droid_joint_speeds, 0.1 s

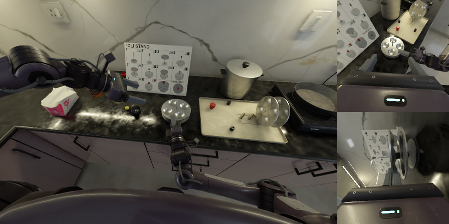R joints 22 23 -86 102 67 -22 -73, 494 27 931, 97 23 -6, -6 -1 -100, 3. L joints -31 101 37 127 -37 20 88, 473 166 1114, 38 -66 -64, -87 -50 0, 90. Torso joints 744. Base. Head 6 52. Camera 129 10 1448, 61 7 -79, 11 -99 0

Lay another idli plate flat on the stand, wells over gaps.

[-0.01, -0.01, 0.00, -0.01, 0.00, 0.01, 0.00, 0.83, 0.00, -0.01, 0.00, 0.00, 0.00, 0.00, 0.00, 0.18, 0.001, 0.000, 0.000, 0.00, 0.00, 0.00]
